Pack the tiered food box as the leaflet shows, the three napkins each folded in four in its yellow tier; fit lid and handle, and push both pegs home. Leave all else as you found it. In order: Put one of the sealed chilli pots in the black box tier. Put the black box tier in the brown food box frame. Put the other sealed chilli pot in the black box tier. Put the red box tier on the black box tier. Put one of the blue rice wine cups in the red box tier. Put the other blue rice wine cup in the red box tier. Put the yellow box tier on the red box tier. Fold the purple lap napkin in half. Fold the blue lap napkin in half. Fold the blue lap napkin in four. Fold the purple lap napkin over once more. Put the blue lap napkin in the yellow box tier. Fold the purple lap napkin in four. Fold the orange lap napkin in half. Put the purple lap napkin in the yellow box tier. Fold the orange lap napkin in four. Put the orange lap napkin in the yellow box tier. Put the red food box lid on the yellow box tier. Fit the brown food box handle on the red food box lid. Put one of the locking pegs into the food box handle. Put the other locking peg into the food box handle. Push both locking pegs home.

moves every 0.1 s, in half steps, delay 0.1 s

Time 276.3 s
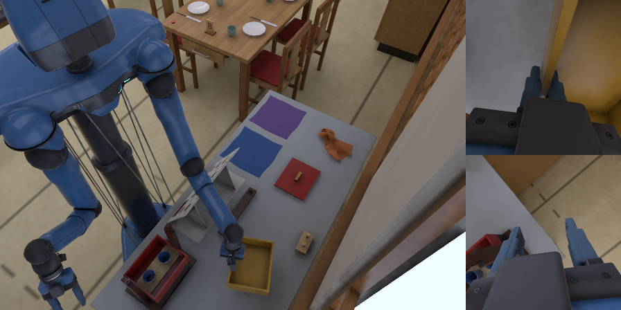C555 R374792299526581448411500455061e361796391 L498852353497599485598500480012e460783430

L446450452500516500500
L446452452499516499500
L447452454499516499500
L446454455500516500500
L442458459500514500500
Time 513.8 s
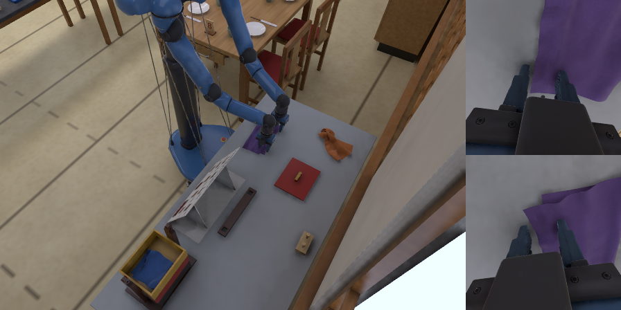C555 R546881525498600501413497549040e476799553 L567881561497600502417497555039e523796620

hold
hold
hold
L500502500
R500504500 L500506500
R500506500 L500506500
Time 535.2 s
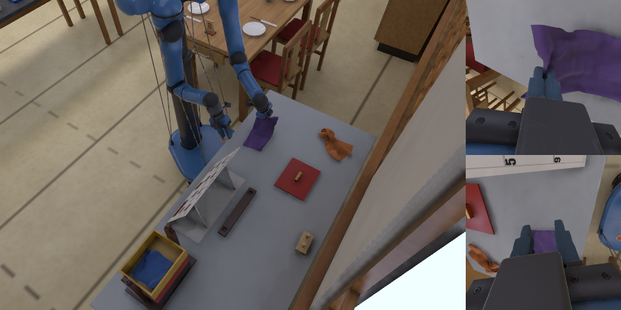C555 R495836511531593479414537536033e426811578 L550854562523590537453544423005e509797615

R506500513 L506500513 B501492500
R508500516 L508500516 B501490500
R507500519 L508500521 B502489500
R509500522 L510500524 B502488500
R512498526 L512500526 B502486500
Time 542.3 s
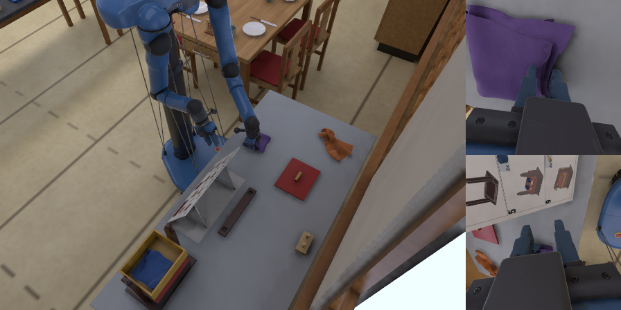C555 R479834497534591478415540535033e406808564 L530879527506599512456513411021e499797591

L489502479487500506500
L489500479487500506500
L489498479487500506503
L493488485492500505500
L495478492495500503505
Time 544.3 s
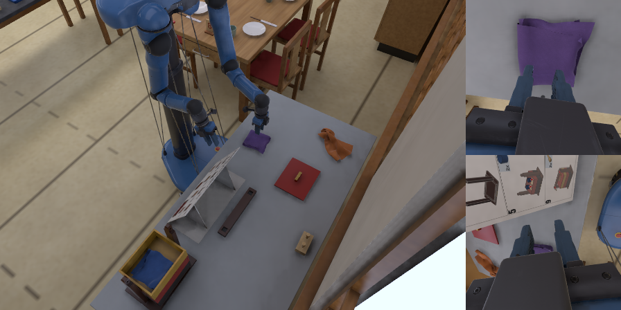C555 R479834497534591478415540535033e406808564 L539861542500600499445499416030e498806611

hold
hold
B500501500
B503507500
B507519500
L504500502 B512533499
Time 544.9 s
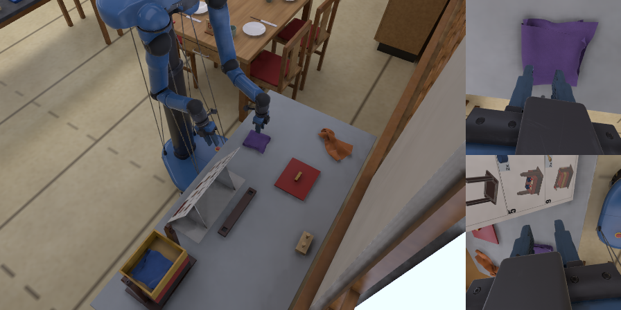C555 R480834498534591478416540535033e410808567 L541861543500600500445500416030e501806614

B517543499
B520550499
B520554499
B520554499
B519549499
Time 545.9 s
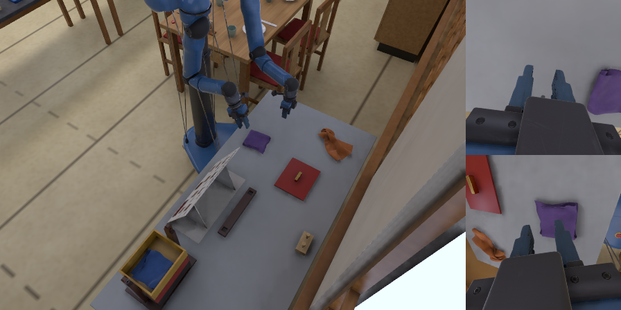C555 R518834526533591477416540536033e445808593 L579861571499600499445499417030e537806639

hold
hold
hold
hold
L508500502501506497500
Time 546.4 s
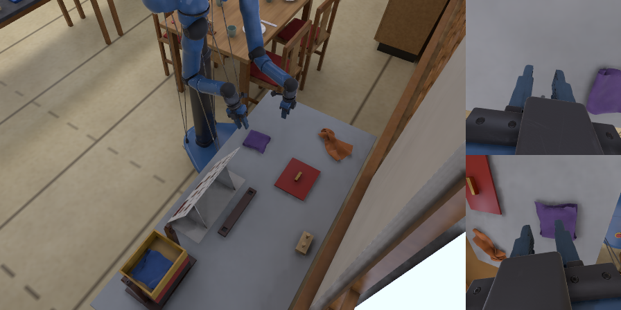C555 R517834525534591478416540536033e445808593 L578861570500600499445499417030e537806639

L511500498503512493500
L516500495502518489500
L521500496501524487500
L527502497503528486500
L531502497504530483500
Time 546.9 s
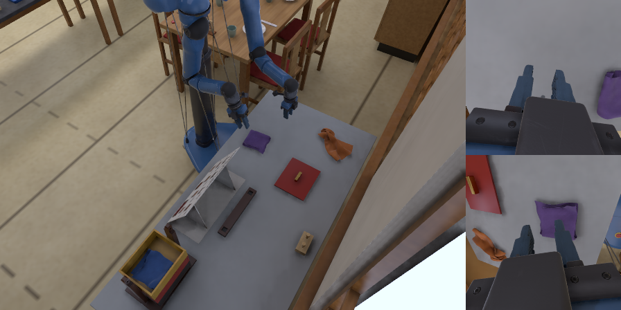C555 R517834525534591478416540536033e445808593 L582861570507600500434505425030e537805638

L531502497504530483500
L530502495504530483500
L529500493504530483500
L529500493504530483500
L530500495504530483500
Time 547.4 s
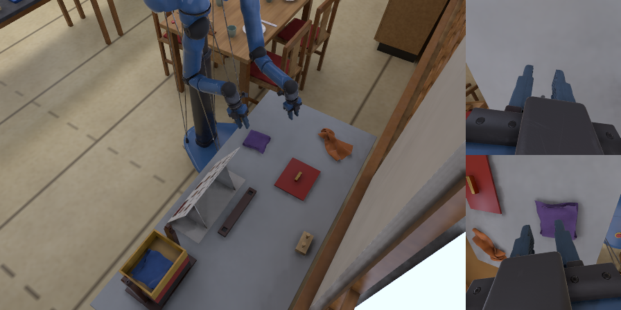C555 R517834526534591477416540536033e445808593 L591862568524597499416520450030e537805638

L530502495504530483500
L530502495504530483500
L530500495503532482500
L529500493503532482500
L529500493504530483500
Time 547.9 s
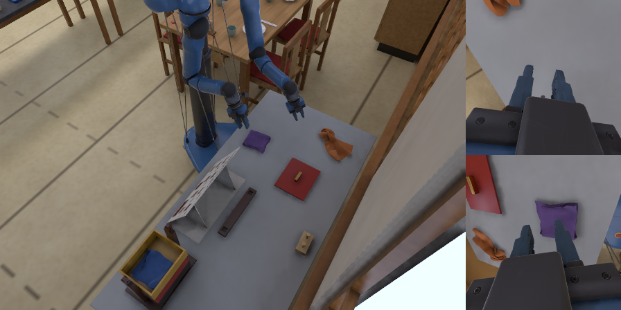C555 R517834526534591477416540536033e445808593 L599862566537593494409534475030e537806639

L529498493504530483500
L529500493504530483500
L529500493504530483500
L528500492504530483500
L528500492504530483500
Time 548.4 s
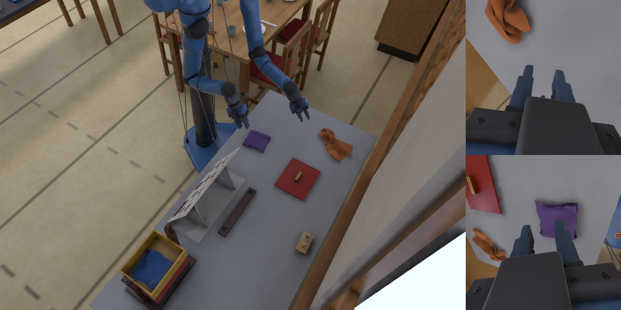C555 R517834526534591478416540536033e445808593 L607862564548586484413549503030e537806641

L527500494502530485500
L527500494502530485500
L528500492503530482500
L525500491504528483500
L522500493503526486500
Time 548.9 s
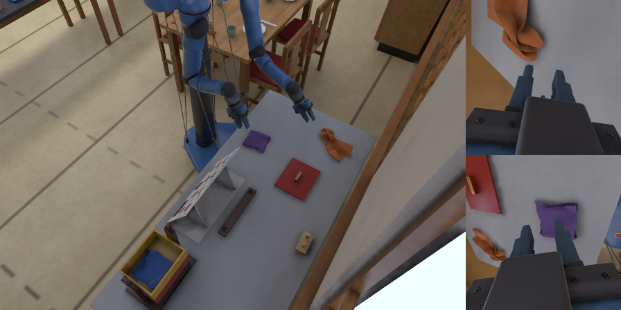C555 R517834526534591478416540536033e445808593 L615862562555579471426561528030e537807644

L517498494501520490500
L512498497500514493500
L506498498501508494500
hold
L498500501500500500500
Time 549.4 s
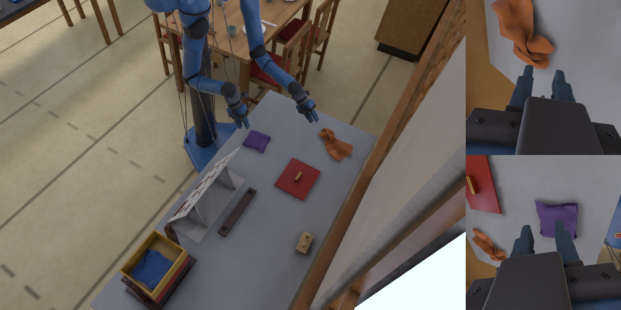C555 R517834526534591477416540536033e445808593 L619862560556574463438567541030e538807645

hold
hold
R500502500
R500508500e500508500 Le500508500
R500514500e500516500 Le498516501
R500518500e500522500 L500498500e498522501
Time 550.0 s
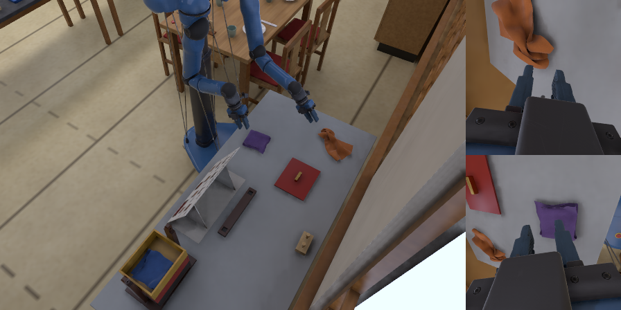C555 R517836526534591478416540536033e445809593 L619862561556574463438567541030e538808645

R500522500e500524500 Le498526501
R500528500e500530500 Le498530501
R500532500e500534500 Le498534501
R500534500e500536500 Le500536500
R500536500e500538500 Le500538500
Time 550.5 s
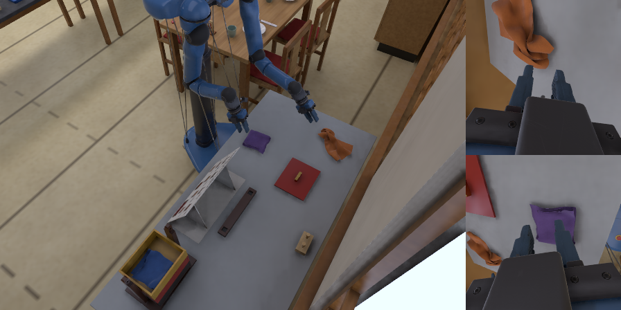C555 R517844526534591477416540536033e445818593 L619862561556574463438567541030e537817645

R500540500e500540500 Le502540499
R498542501e500540500 Le502540499
R498540501e498540501 Le502540496
R500540500e500540500 Le504538495
R500540500e500540500 Le504538495
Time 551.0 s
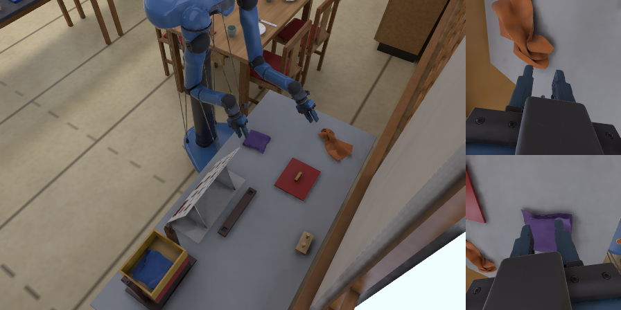C555 R517855526534591477416540536033e445827593 L619862561556574463438567541030e537826645

R500538500e500540500 Le504538495
R500534500e502540499 Le506538494
R500530500e502536499 Le506532494
R500526500e500528500 Le506526494
R500522500e500522500 L500500500e504520495
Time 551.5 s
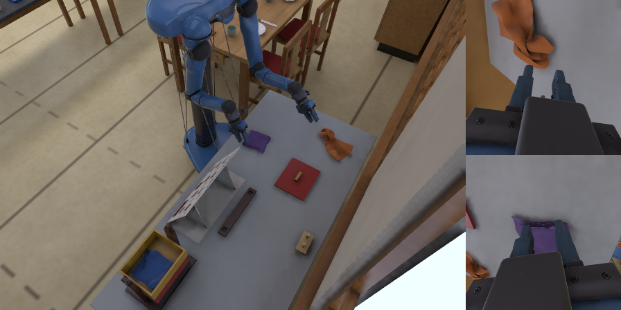C555 R517865526534591478416540536033e445839593 L619862561556574463438567541030e539838643

R500518500e500518500 L500502500e502516496
R500514500e500514500 Le503512498
R500508500e500508500
hold
hold
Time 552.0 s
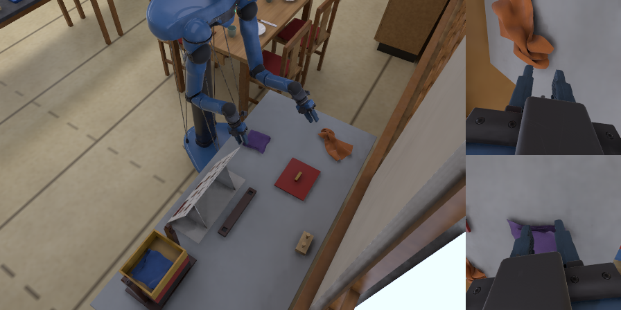C555 R517868526534591478416540536033e446842593 L619862560556574463438567541030e539841643

L502504496503500505500
L507506493506498510504
L513506487508498516500
L516510485510498520507
L520512483514498522500
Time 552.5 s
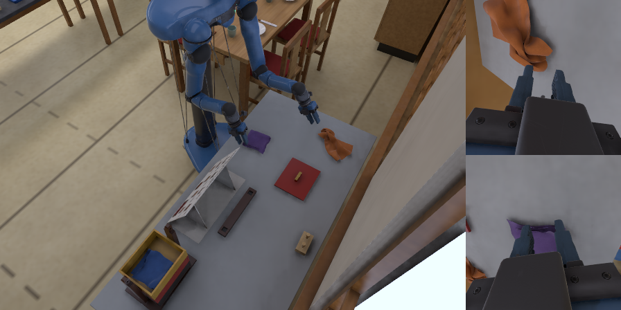C555 R517868526534591477416540536033e446842593 L622864558548582469431557544037e545837636

L519512481515498524504
L518510479513498525500
L518510479513498525503
L520508480515496524500
L519510481515496524500
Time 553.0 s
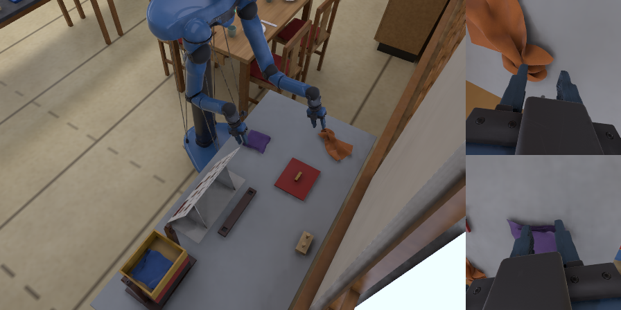C555 R517868526534591477416540536033e446842593 L626867553530594481420535549044e556828625

L515514486513498525500
L510516489513500525500
L506516494511500521500
L502516499509500518500
L501514502508500512500
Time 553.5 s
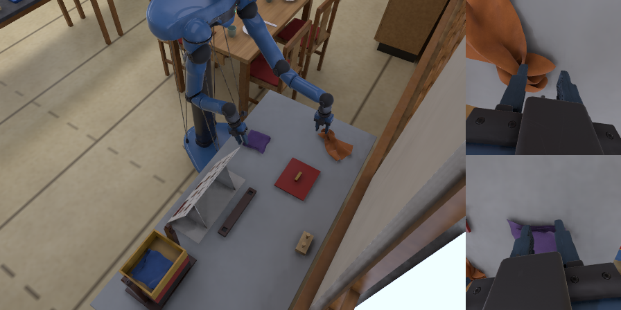C555 R517868526534591477416540536033e445842593 L630872550507600495414509551044e571807611

L500508500505500508500
L498504501
hold
hold
hold
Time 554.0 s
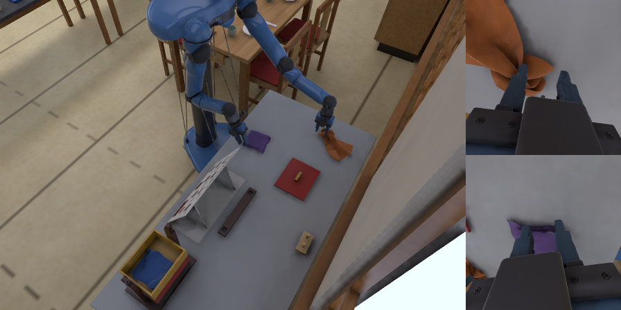C555 R517868526534591478416540536033e445842593 L629873550504600498414504551044e574803609

hold
hold
L499500498
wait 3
L500502500
L500504500
L500506500
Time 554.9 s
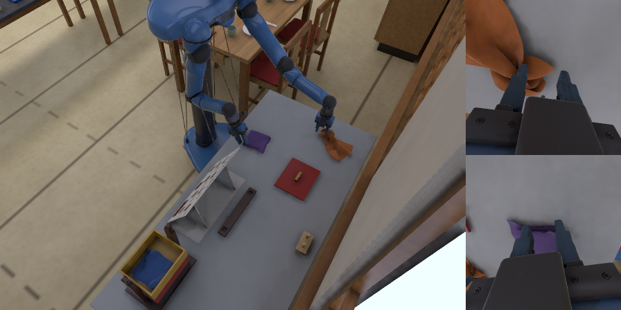C555 R517868526534591477416540536033e446842593 L629873549504600498414504551044e574803609

L498510501
L499512498
L499512498
L500510500
L500512500
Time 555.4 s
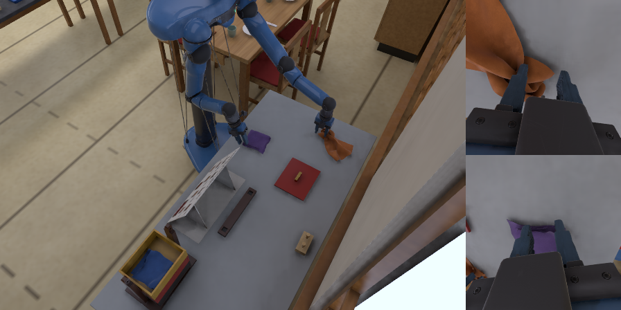C555 R517868526534591477416540536033e446842593 L629876549504600498414504551044e574801608

L500512500
L498512501
L498512501
L500510500499500498500
L500508500
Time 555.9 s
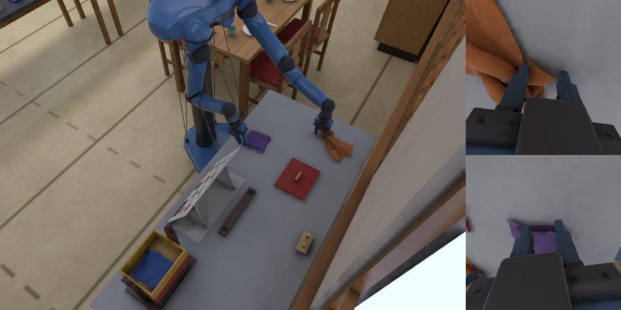C555 R517868526534591477416540536033e446842593 L629880549504600498414505551044e575800608

hold
L500502500
hold
hold
L500500500500500500494
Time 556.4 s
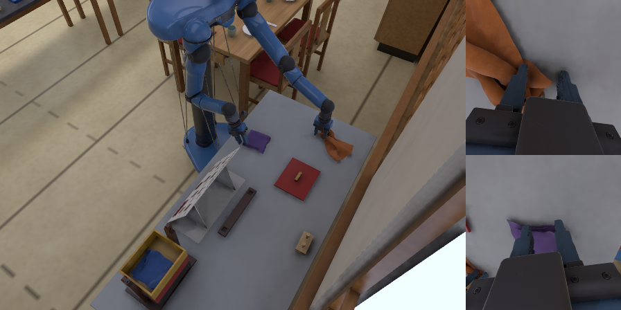C555 R517868526534591477416540536033e446842593 L629881549504600497414505551044e575799607

L502500499500500500486
L503500498
L502500499500500500479
L502500499
L502500499500500500490
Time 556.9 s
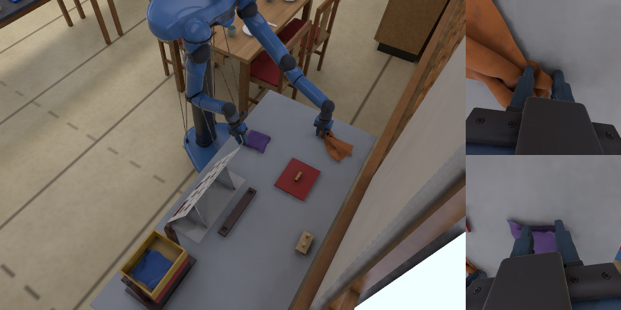C555 R517868526534591478416540536033e446842593 L630881549505600497414505551023e576797606

L503498501500500500490
L503498501500500500491
hold
L500498500500500500495e511476491
L500498500e509478492
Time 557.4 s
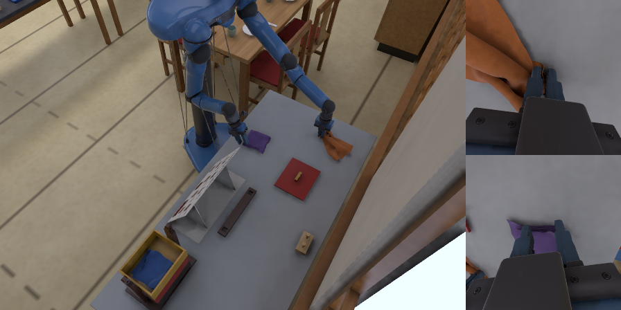C555 R517868526534591477416540536033e446842593 L630881549505600497414505551003e577794606

hold
hold
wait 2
L500496500e489534512
L498490501498500497500e478570521
L497484502497500495500
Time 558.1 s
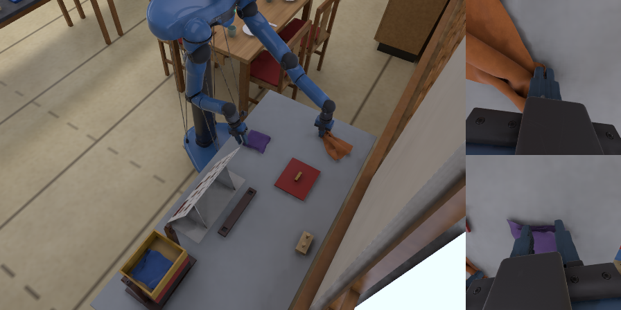C555 R517868526534591478416540536033e445842593 L630880549505600497414505551002e577794606

L495478503497500495500
L495478503496500493500
L495476503495500492500
L495476503496500493500
L495478503498500494500
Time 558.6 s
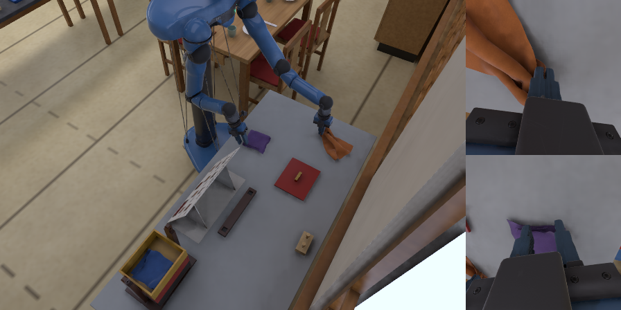C555 R517868526534591478416540536033e445842593 L629875550511599493415513550002e569810613

L497484502498500494500
L498488501498500497500
L499494503
hold
hold
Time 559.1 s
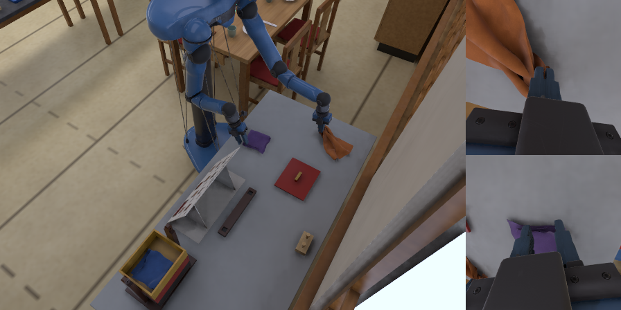C555 R517868526534591478416540536033e445842593 L628871550514599491415517550002e567815615

hold
hold
R498496501 L500496500
R500488500e500490500 L500488500e498490501
R500478500e500476500 L500476500e498478501
R500468500e498464501 L500466500e498466501
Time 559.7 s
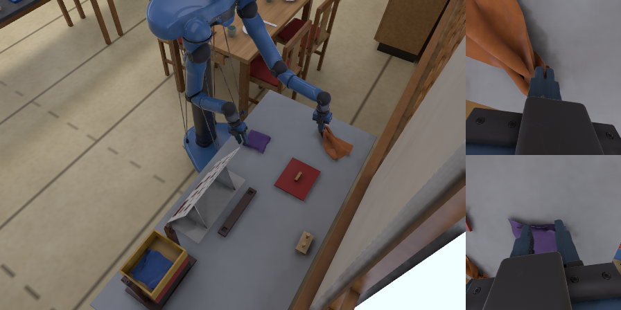C555 R517866525534591477416540536033e446840593 L629868550514599491415517550002e567812615

R498458501e500460500 L498458501e498462501
R498448501e502460496 L500448500e500460500
R500450500e502462496 L500450500e500460500
R500456500e502462499 L500456500e500462500
R500462500e500462500 L500464500e498462501
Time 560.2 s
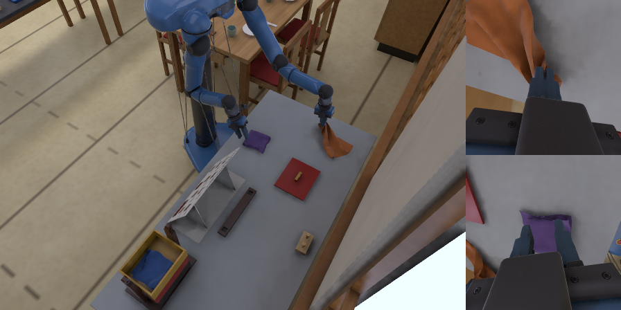C555 R517853526534591477416540536033e446829592 L628855550514599491415517550002e567801615

R500462500e500460500 L500464500e498462501
R500460500e500460500 L500458500e498460501
R500462500e500460500 L500460500e498460501
R500462500e500460500 L500460500e498462501
R501460502e500460500 L500460500e498462501
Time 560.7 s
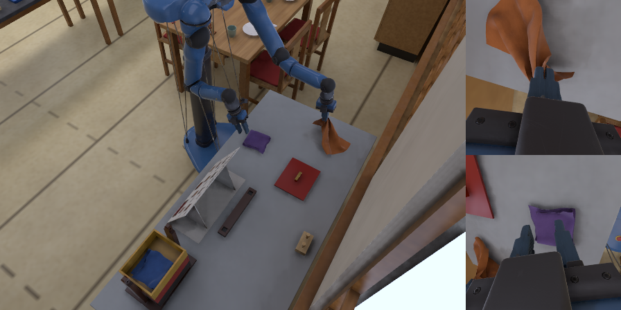C555 R517843526534591478416540536033e446820592 L628846550514599491415517550002e567792615

R501460502e498460501 L500462500e498462501
R500462500e498460501 L500464500e498462501
R498460501e500460500 L500460500e498462501
R498462501e500460500 L500460500e498462501
R500462500e500460500 L500460500e498462501
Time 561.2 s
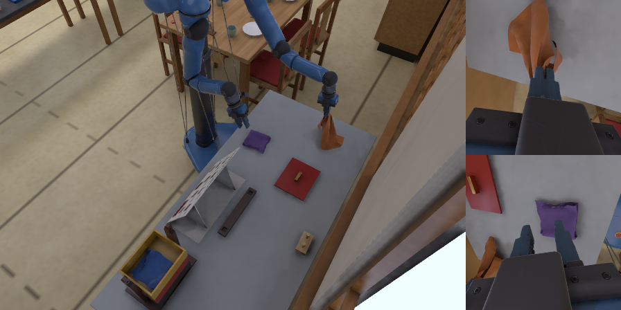C555 R517832526534591478416540536033e446809592 L629835550514599491415517550002e567781615

R500462500e500460500 L500460500e498462501
R500462500e500460500 L500462500e498462501
R500468500e497460502 L500468500e498462501
R500478500e496464505 L500478500e498468501
R500490500e498482504 L498490501e498484501
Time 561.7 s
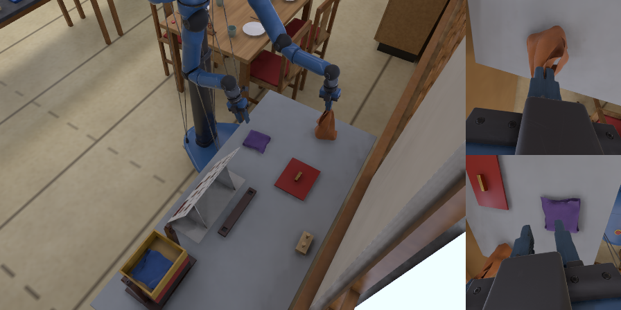C555 R517822526534591478416540536033e445796593 L629825550514599491415517550002e567769615

hold
hold
hold
hold
R498498501
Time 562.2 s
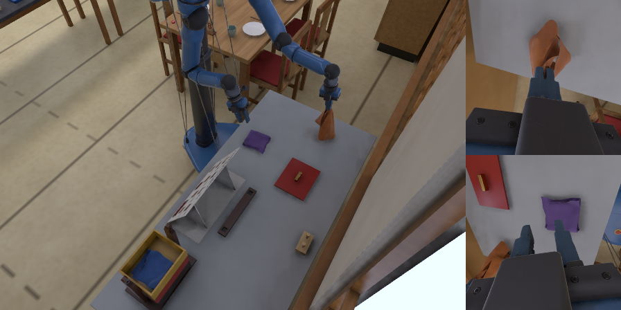C555 R517822526534591478416540536033e445796593 L628825550514599491415517550002e567769615

L500498500
hold
hold
hold
hold
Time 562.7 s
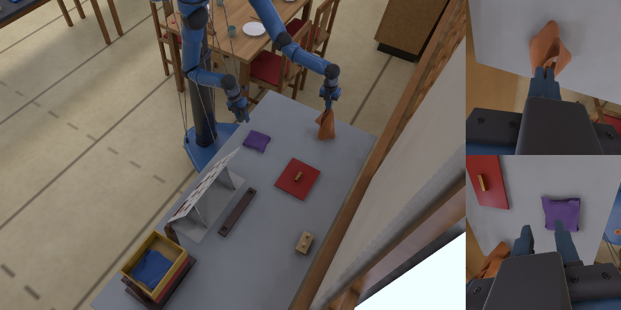C555 R517822526534591477416540536033e445796593 L628825550514599491415517550002e567768615

hold
R500498500 L497492502499500498500
L492484505497500495500
L488478510497500495500
L484474512497502495500
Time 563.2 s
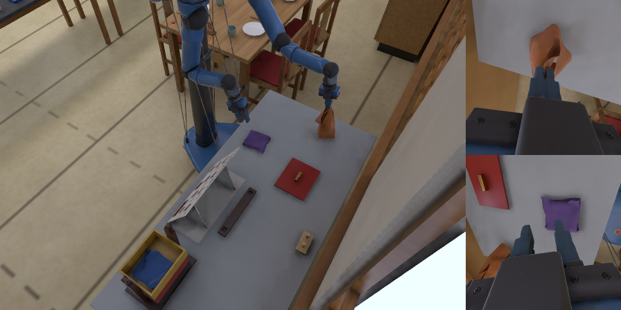C555 R517822526534591478416540536033e445796593 L627822551517598490416519550002e565770616

L483468511496502493500
L481466512495502492500
L480466513496502490500
L481466515497502492500
L483466514496502493500
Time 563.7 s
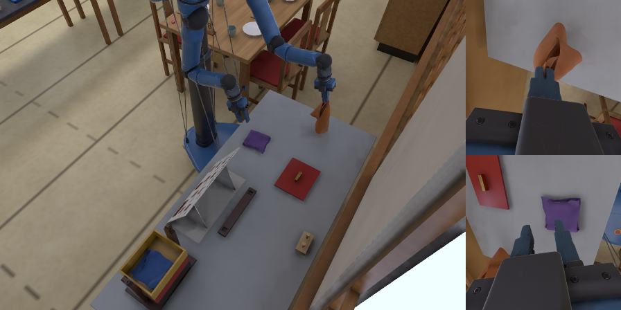C555 R517822526534591478416540536033e445796593 L622813554524596485418528550002e559778621

L481466512495502492500
L480466513495500492500
L483464514496500493500
L483464514496502493500
L480466513495502492500
